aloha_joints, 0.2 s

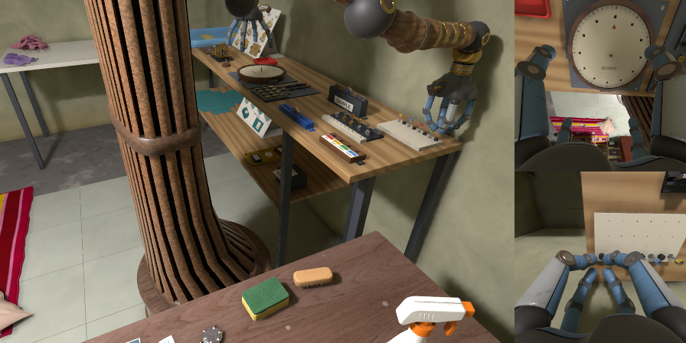R joints 55 36 -60 63 31 -83 -40, 677 -501 967, 0 0 -100, 81 59 0, 21, tips 0 -21 179, 20 0 179, 0 20 179, -21 0 179. L joints -36 31 85 101 -32 -102 74, 550 460 1071, 0 0 -100, 64 -77 0, 195, tips 0 110 179, 110 0 179, 0 -110 179, -110 0 179. Torso joints 709. Base. Camera -394 -981 1447, 47 69 -55, 82 -57 0
[-0.632, 0.546, 1.489, 1.761, -0.553, -1.775, 1.298, 1.00, 0.000, 0.110, 0.179, 0.110, 0.000, 0.179, 0.000, -0.110, 0.179, -0.110, 0.000, 0.179, 0.963, 0.625, -1.052, 1.092, 0.541, -1.450, -0.702, 0.11, 0.000, -0.021, 0.179, 0.020, 0.000, 0.179, 0.000, 0.020, 0.179, -0.021, 0.000, 0.179, 0.709, 0.000, 0.000, 0.000]

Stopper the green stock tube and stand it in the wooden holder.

[-0.632, 0.546, 1.489, 1.761, -0.553, -1.775, 1.298, 1.00, 0.000, 0.110, 0.179, 0.110, 0.000, 0.179, 0.000, -0.110, 0.179, -0.110, 0.000, 0.179, 0.957, 0.624, -1.051, 1.078, 0.541, -1.438, -0.703, 0.11, 0.000, -0.021, 0.179, 0.021, 0.000, 0.179, 0.000, 0.020, 0.179, -0.021, 0.000, 0.179, 0.709, 0.000, 0.000, 0.000]
